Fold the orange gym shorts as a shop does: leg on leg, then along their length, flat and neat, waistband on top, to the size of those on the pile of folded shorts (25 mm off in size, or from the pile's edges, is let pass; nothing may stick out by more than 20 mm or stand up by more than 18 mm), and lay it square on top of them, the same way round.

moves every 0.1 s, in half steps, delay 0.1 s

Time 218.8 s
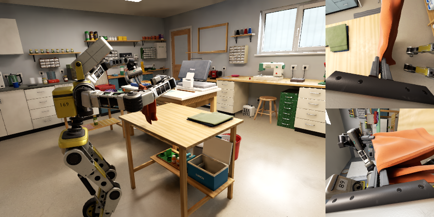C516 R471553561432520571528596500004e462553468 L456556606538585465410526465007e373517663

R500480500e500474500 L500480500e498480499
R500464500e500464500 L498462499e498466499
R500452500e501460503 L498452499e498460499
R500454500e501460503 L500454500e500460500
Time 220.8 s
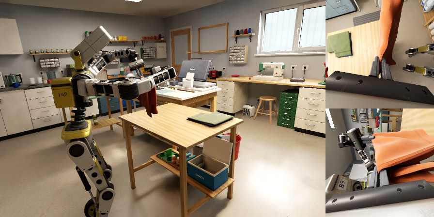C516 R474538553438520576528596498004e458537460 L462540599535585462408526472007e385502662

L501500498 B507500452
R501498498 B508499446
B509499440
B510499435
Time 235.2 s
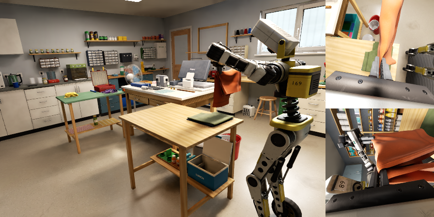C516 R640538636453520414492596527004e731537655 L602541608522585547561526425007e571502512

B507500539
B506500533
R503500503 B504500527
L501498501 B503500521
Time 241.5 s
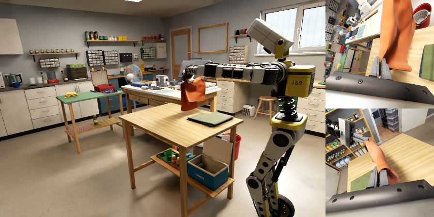C516 R584562680420545461461511592004e683541655 L545562652494556583539578451006e571530537

R497510503 L497510506
R497506503503502500500 L499506504501500501500
R499502501 L499504501
hold
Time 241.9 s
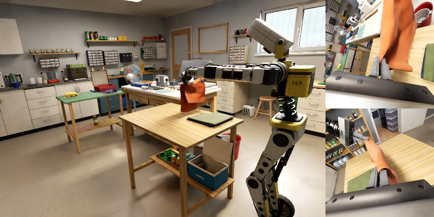C516 R584564681419545462462509592004e683541655 L545564653493555583539579452006e572531538

R500500500
hold
hold
hold
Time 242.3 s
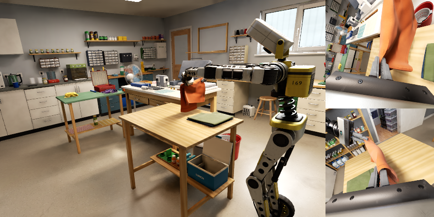C516 R584564681419545462462509592004e683541654 L545564653493555583539579452006e572531538

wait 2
R501496499
hold
R501498501
hold
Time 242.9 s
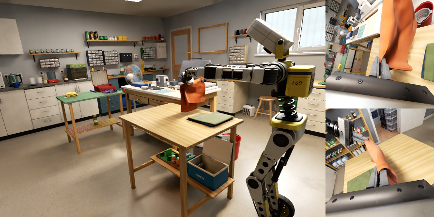C516 R584564681419545462462509592004e683541655 L545564653493555583539579452006e572531538

hold
hold
hold
hold
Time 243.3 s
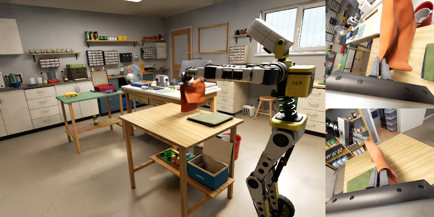C516 R584564681419545462462509592004e683541655 L545564653493555583539579452006e572531538

hold
hold
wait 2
R500504500 L501502499
R501508499 L501506499501498501500
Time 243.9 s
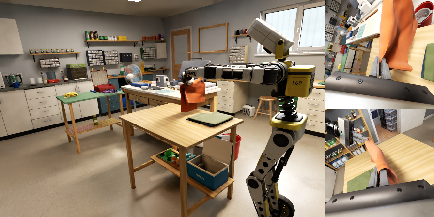C516 R584564681419545462462509592004e683541655 L545565653493555583539579452006e572531538

R501512499500498503500 L501512499503498503500e497500494
R503516500 L503514497504500501500e496502496
R503520497499498501500 L504520496504500501500
R504522496 L504524493
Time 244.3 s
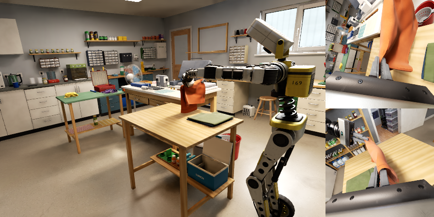C516 R584568681419544461461509591004e683544654 L545568652492553585538580454006e571532537

R507524493500498503500 L506524492503500503500
R509528492500496503500 L509524492
R512526489 L513526488501500501500
R514524483499496501500 L514526483501500501500
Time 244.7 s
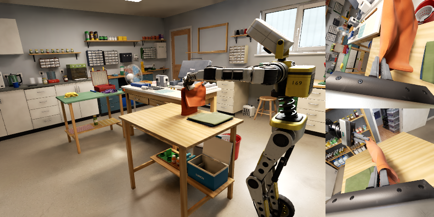C516 R586574679420543459459509591004e686548655 L547574650491552585537581455006e570533534

R517522481 L515522480
R517522481500496500500 L517520481501500501500e495486486
R519522479501496501500 L517520478e496478484
R519522476500494503500 L517520478e499472490
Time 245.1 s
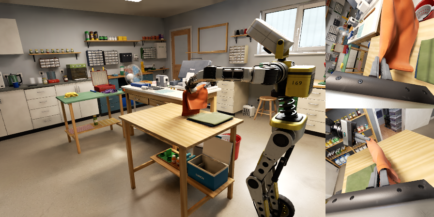C516 R590579674421543457456508589004e693552657 L551579646490551586536582456006e569531530

R519518479e528508506 L517520478e503474492
R519518479499496501500 L519520479e497488489
R519518479500494500500 L520520478e492514477
R519520479500494500500 L519522476e489532471
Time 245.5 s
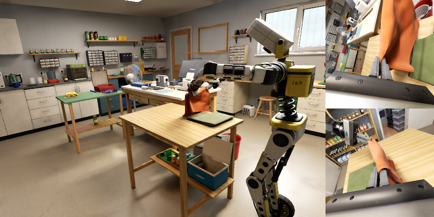C516 R594583669422542454453508588004e699554658 L555584641491551586536582455006e568529527

R517520478500494503500 L516520479e489542469
R517518478 L517518481e491538470
R519518479500496503500e517510503 L517518478e495534472
R519518479500494503500e520514500 L517516478e495534472
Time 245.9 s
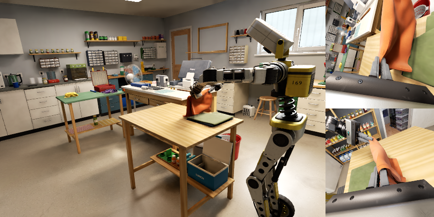C516 R598588665423541451450508586004e704557658 L559588636491551586536582455006e566537520

R519518476500494503500 L517516478e498534474
R520520478500494503500 L517520478e499532476
R519516479 L517516478503500500500e499524476
R517518478499496501500 L517518478e500526477
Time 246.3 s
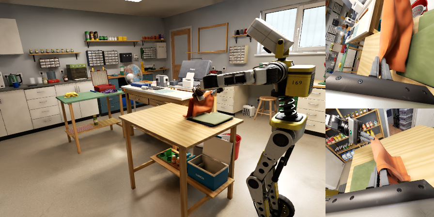C516 R602592660424539448446507584004e709560658 L563592631490550586536582456006e566543515

R517518478500496503500 L519518479500500500500e502526479
R517518478500496503500 L519518479e502522479
R519518479500496503500 L519518476
R520518478 L517516478
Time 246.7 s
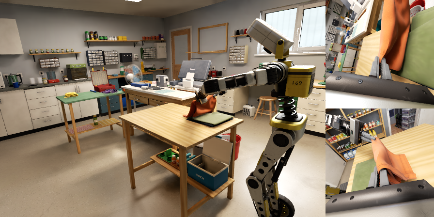C516 R606596655425538446444506583004e713562658 L567596626490550586536582456006e566549510

R519518476499496501500 L517518478
R517518478 L520518478
R517516478501496501500 L517518478
R520518478 L517518478499500499500
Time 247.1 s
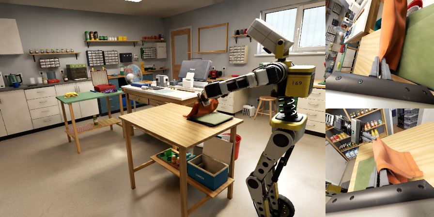C516 R610600650426537444442506581004e717564657 L571600621490550586536582456006e567553505

R519518479500498503500 L517516478
R517518478 L517518478
R519518476499496501500 L519518476
R519518476 L519516476
